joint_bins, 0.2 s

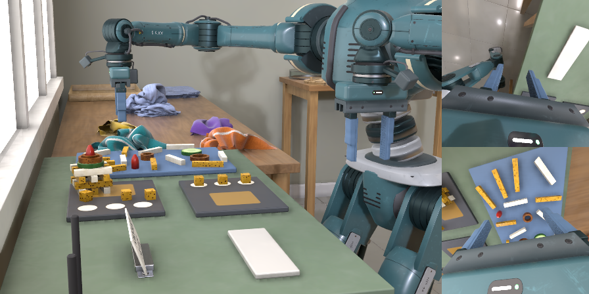R joints 91 58 -88 78 -89 93 -145, 520 -393 144, 0 1 -100, -26 -97 -1, 110. L joints 111 83 -104 134 -83 93 -54, 309 316 157, 0 0 -100, 97 -25 0, 50. Torso joints 416. Base. Camera 999 1126 382, -44 -87 -20, -89 45 0

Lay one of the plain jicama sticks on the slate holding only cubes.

121 128 127 128 126 121 128 213 128 128 128 128 128 128 128 116 128 128 128 128
